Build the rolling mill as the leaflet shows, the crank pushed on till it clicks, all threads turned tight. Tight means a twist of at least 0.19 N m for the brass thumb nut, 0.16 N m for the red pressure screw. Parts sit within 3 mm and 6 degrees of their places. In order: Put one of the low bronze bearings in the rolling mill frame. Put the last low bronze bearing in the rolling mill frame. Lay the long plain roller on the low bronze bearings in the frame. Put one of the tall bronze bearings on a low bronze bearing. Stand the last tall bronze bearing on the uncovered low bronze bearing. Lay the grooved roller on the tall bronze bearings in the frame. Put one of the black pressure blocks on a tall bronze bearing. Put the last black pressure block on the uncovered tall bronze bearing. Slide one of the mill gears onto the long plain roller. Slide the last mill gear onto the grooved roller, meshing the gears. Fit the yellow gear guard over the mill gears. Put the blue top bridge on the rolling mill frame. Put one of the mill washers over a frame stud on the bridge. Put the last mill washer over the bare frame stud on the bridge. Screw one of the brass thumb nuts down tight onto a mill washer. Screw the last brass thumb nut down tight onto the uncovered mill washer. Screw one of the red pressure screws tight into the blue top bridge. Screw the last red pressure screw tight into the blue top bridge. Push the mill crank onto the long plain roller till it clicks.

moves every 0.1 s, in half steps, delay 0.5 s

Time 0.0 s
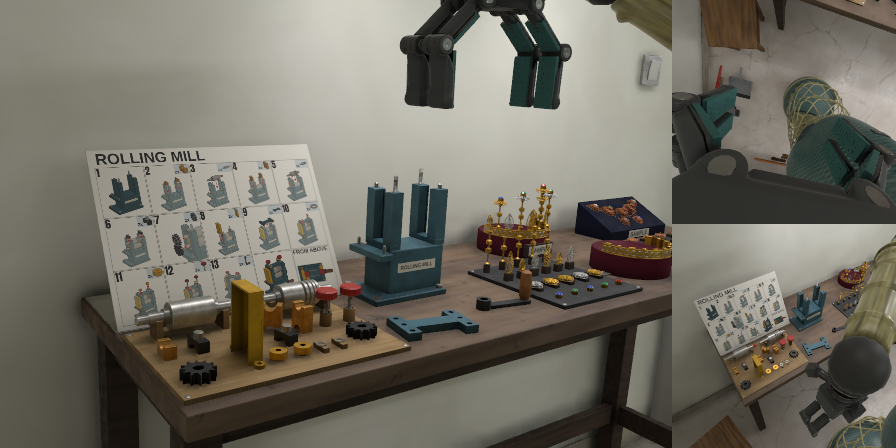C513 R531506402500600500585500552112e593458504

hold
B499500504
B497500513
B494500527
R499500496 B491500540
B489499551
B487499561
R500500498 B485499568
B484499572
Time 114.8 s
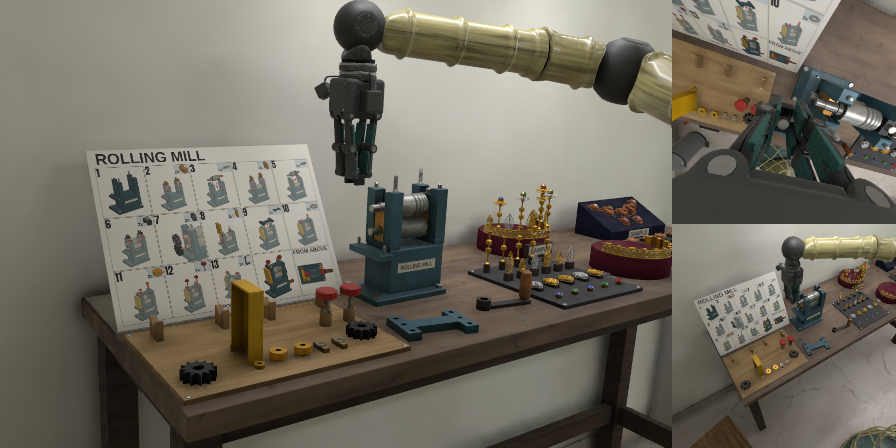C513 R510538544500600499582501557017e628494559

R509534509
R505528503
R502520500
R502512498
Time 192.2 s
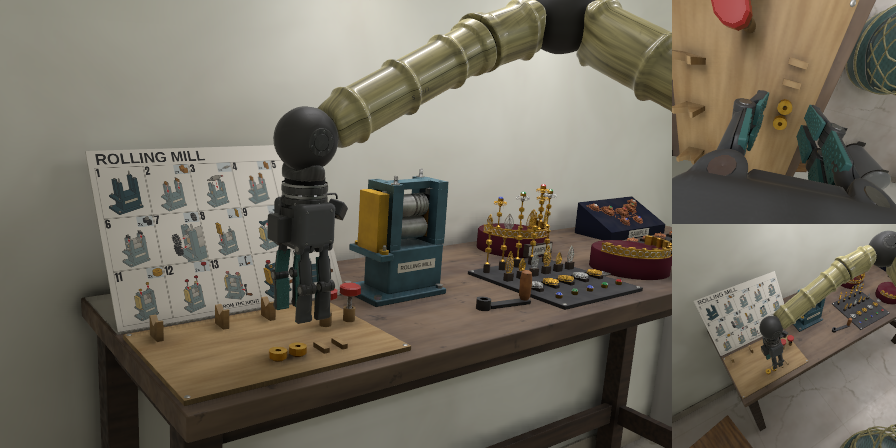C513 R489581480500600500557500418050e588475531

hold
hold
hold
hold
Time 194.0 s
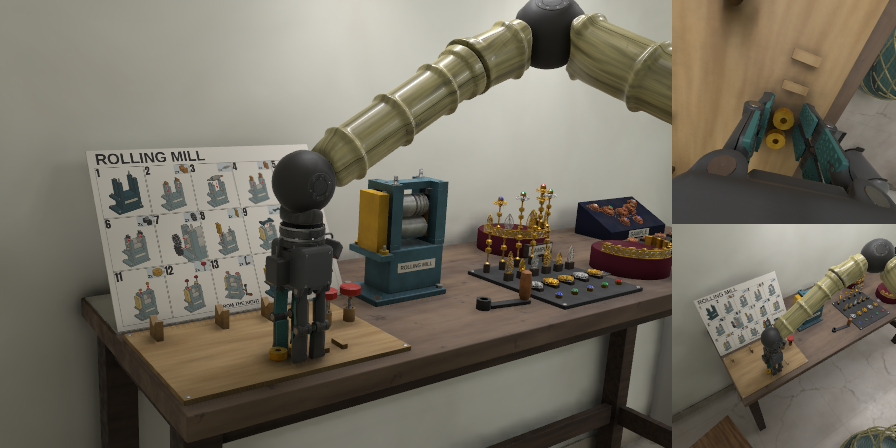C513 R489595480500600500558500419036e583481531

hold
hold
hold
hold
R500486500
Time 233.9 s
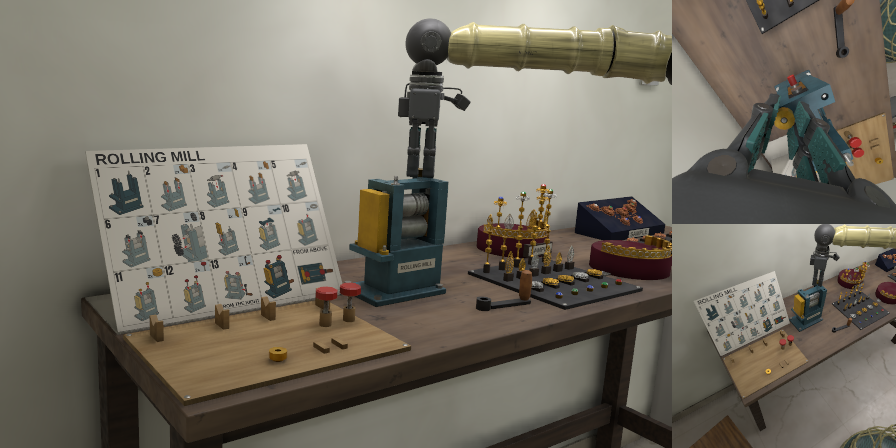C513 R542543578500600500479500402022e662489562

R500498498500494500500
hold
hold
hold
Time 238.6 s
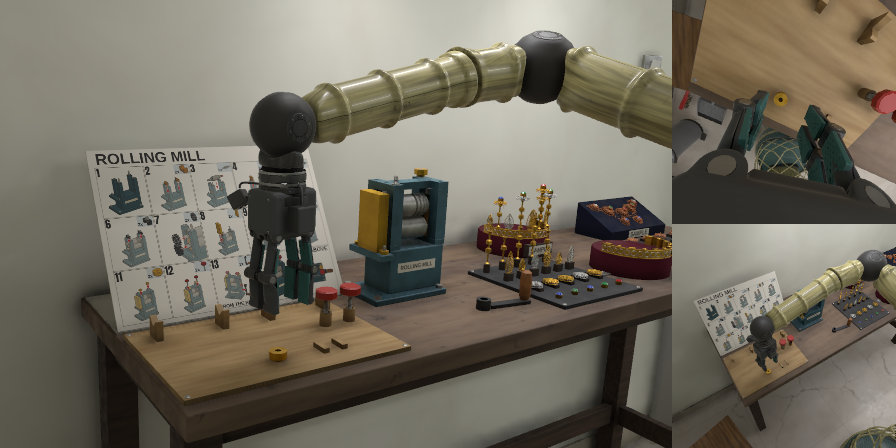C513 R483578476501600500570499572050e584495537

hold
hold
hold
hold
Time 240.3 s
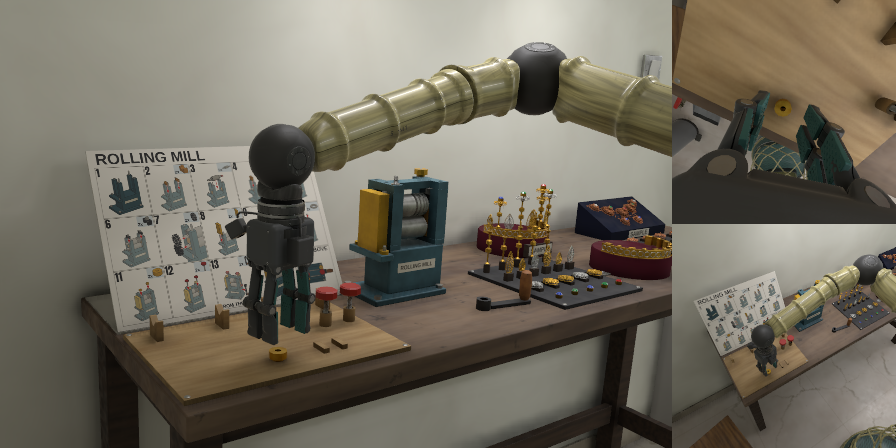C513 R482587475500600500568500573040e582499537

R502508500
hold
R500500500
hold
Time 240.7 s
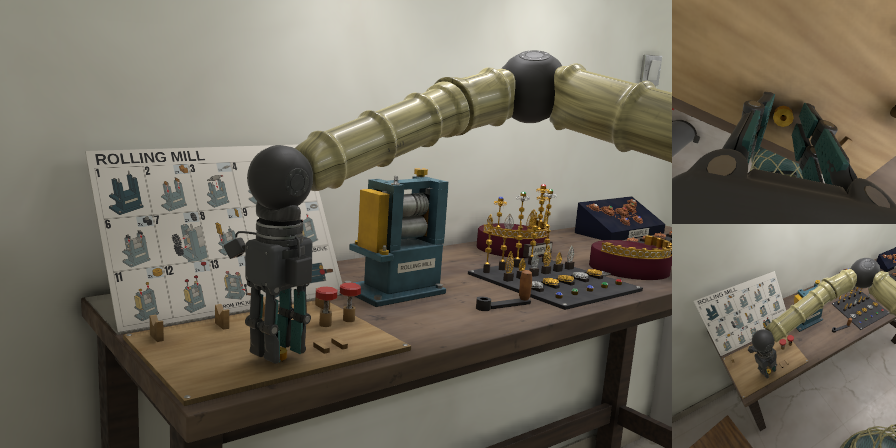C513 R482593475501600500568500573036e580503537

hold
R500500500500498500464
hold
hold
hold
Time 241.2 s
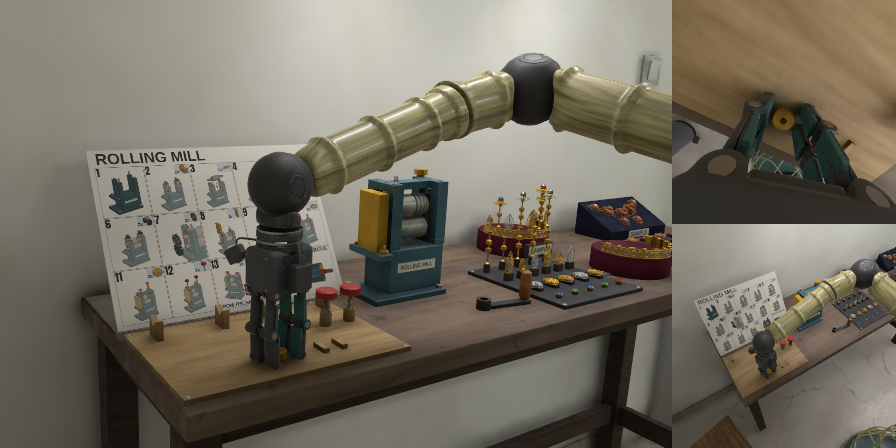C513 R482595475500600500568500573036e580504537

hold
hold
R500486498
R502472500
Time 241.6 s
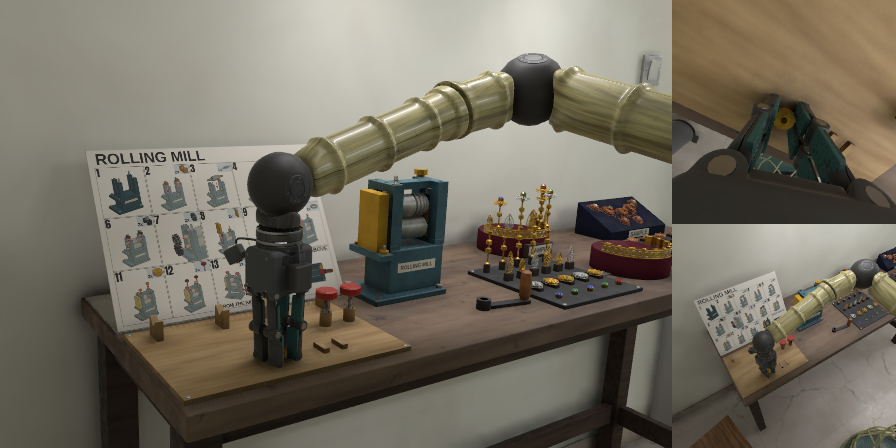C513 R482595475500600500567500574022e580504537

R505460503
R508454513498498500500
R517452530498494500500
R528454548500490500500
R539450565500488500500
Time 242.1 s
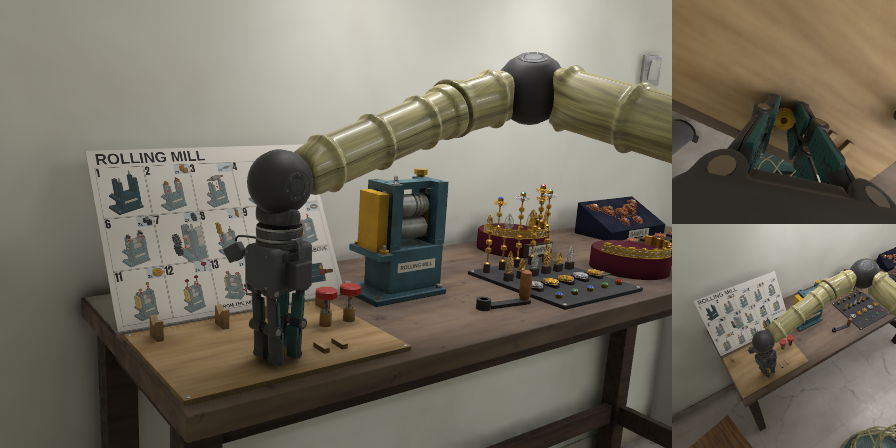C513 R482593475500600500567500574021e580503537

R544444572500486500500
R547444576500484500500
R547444576502484498500e571492537
R545444576502484498500
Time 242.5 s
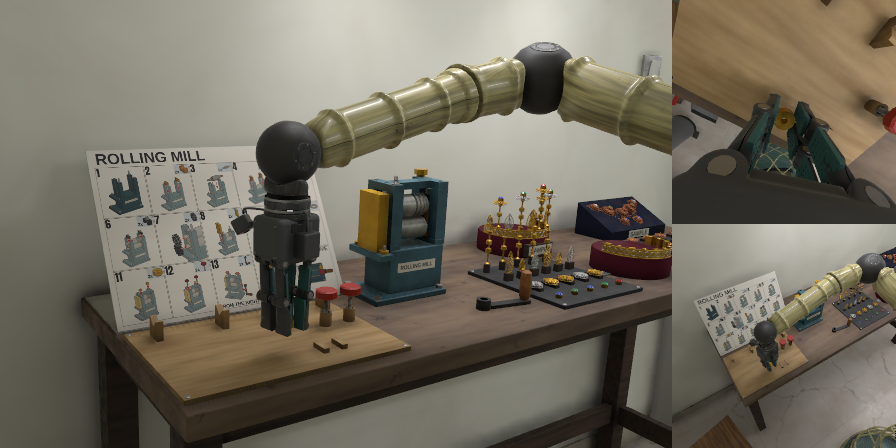C513 R486583482500600499564500577021e588498541

R545444576500486498500
R544442574500486500500
R546442574502484500500
R546442574502484500500
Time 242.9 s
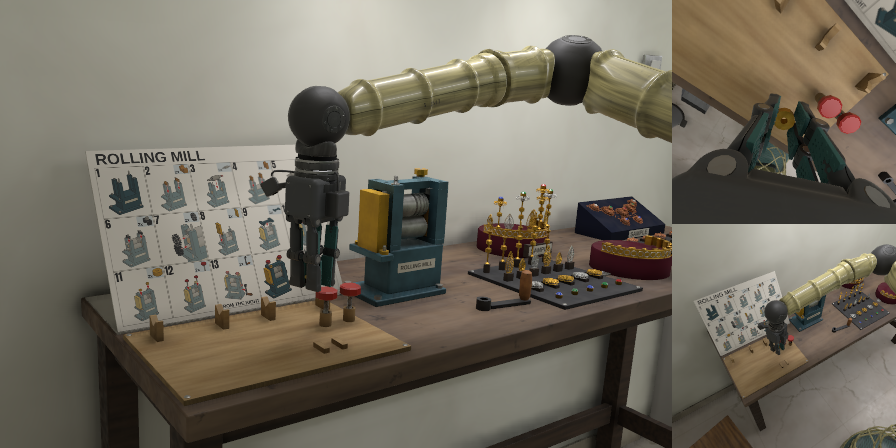C513 R494572496499600499556501583021e600495548

R544444574500484498500
R544444574500484498500
R545442576502486500500
R547442576502486500500
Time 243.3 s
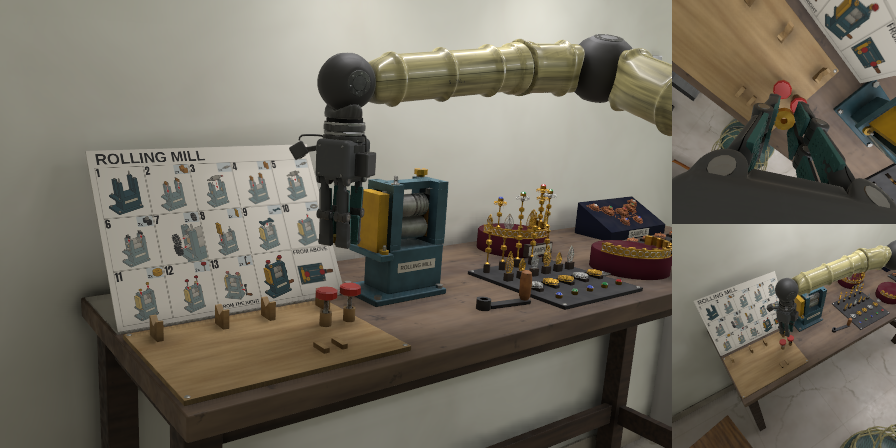C513 R504560512499600499547501588021e615494555

R546442574502486498500
R541448568502486498500
R536454563500486500500
R530472550500490500500
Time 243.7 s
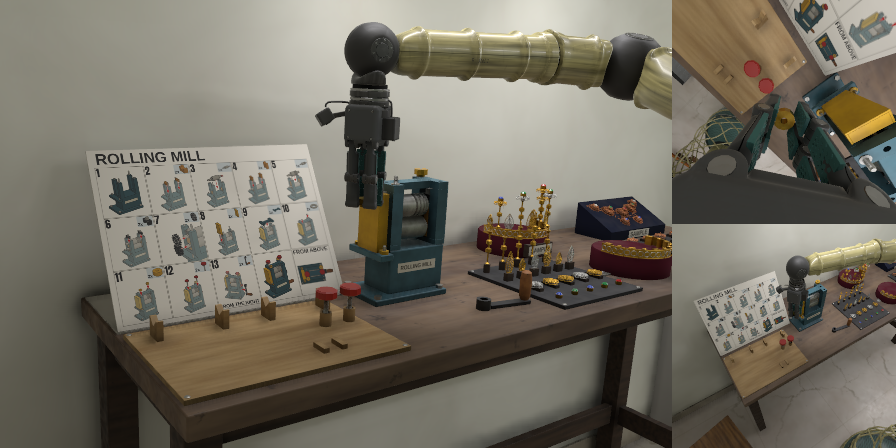C513 R515546531500600500535501594021e633492560

R521490533502494500500
R509508519502496500500
R503516508
R502516502
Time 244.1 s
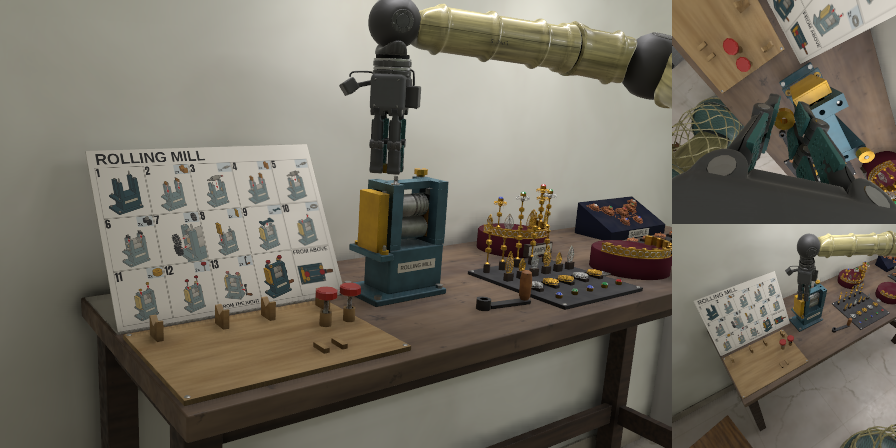C513 R524536545500600500526500597021e641492561

R502510500e499512504
R500504498
hold
hold
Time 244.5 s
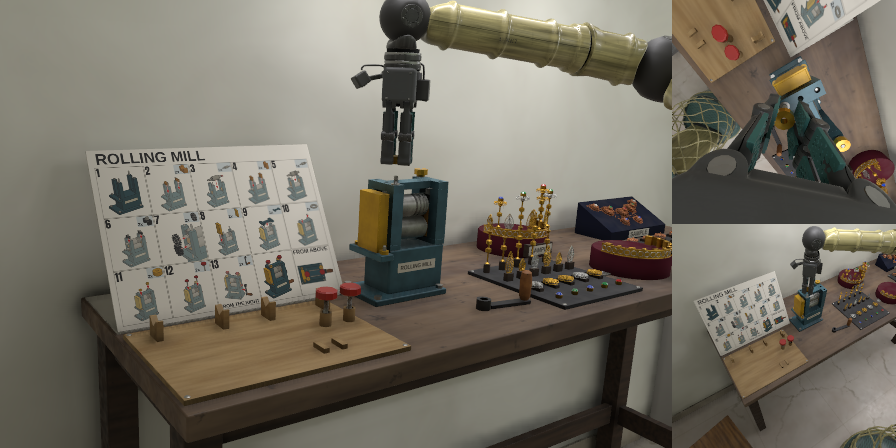C513 R528535552500600500521500598021e647493562

hold
hold
hold
hold
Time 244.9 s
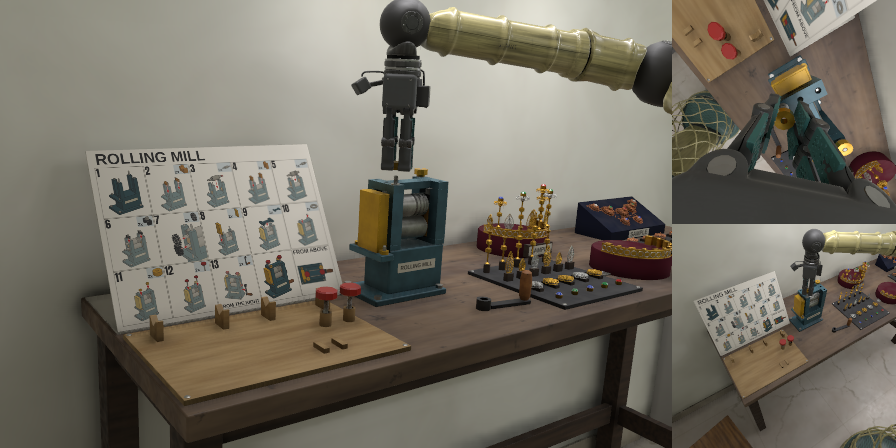C513 R528537552500600500521500598021e647495563

hold
hold
R500498498
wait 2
R499500496
R499504496
R499508496500498498500
R502510498
R500510498
R500510498
R500508498
R500508498
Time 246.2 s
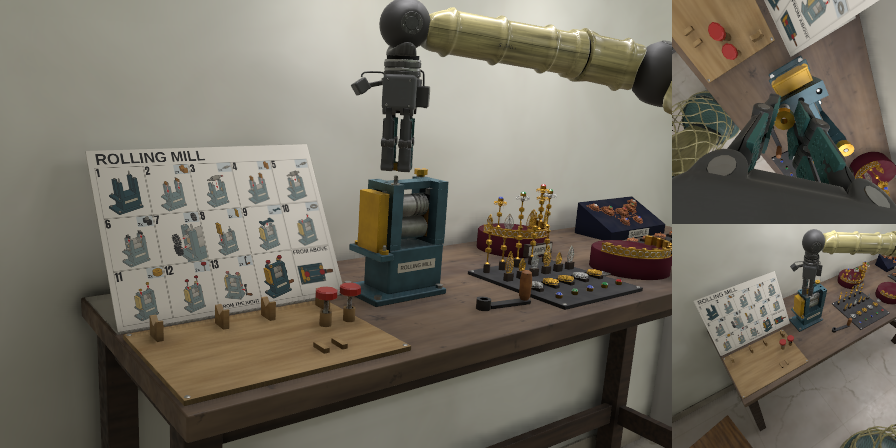C513 R528537551500600500521500598021e647495563

R500496498
hold
hold
hold
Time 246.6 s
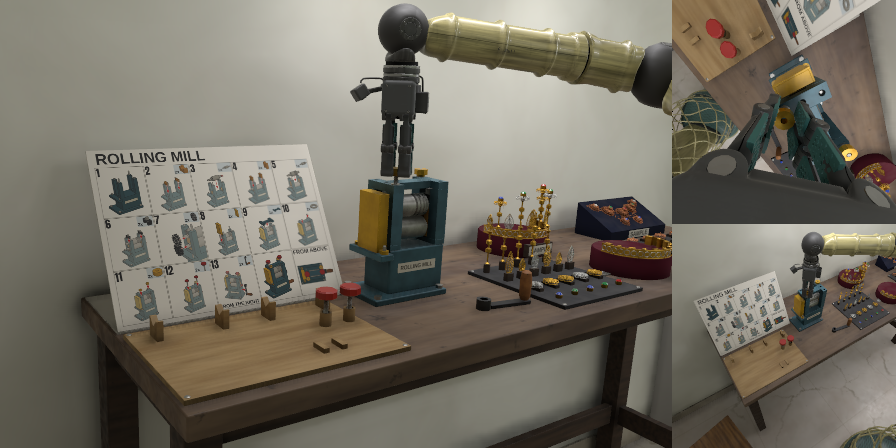C513 R528540551501600500520500598021e647496563

hold
hold
hold
hold
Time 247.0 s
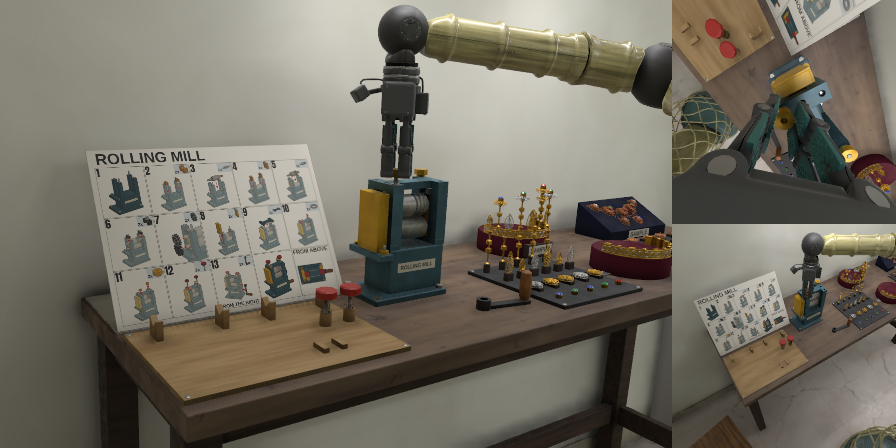C513 R528540551500600500520500598021e647496563

R500500498
hold
R500502498
R500504498
R500506498
R500508498
R500508498
hold
R502502498
hold
R500502498
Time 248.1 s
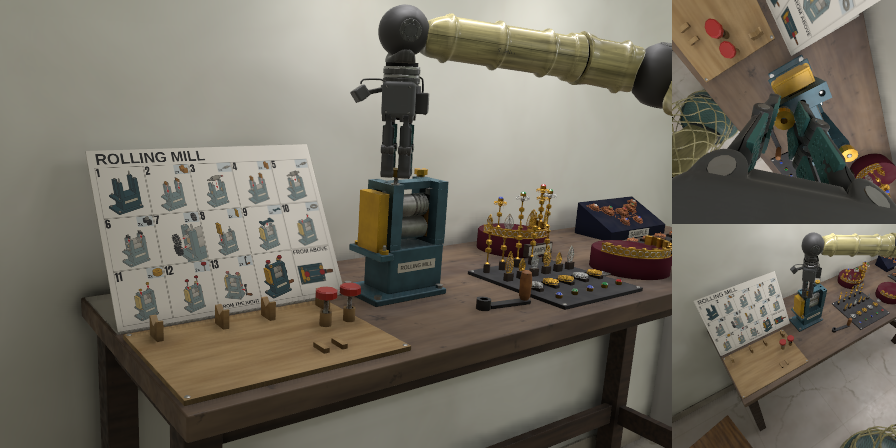C513 R528540551500600500520500598021e647496563

hold
hold
hold
R500500498500528500500
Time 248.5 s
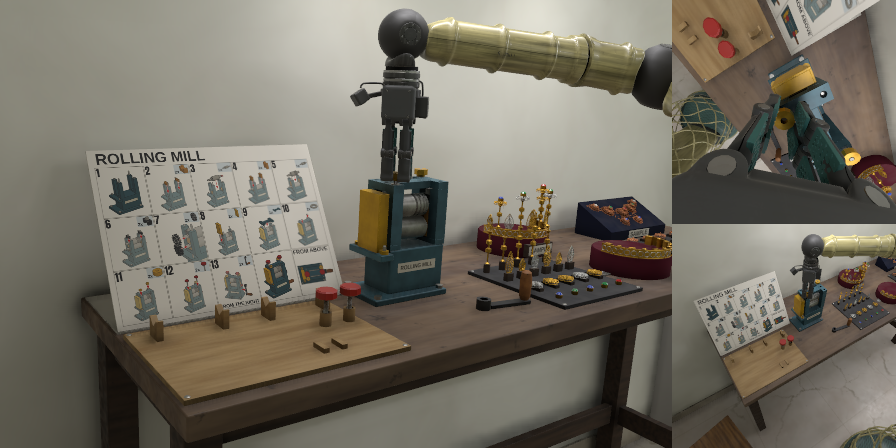C513 R528542552500600500520500598021e647496563

R499500496500558500500
R499500496502580500500
R500500498502594500500
R500500498500602500500
R500500498500602500500e498494498
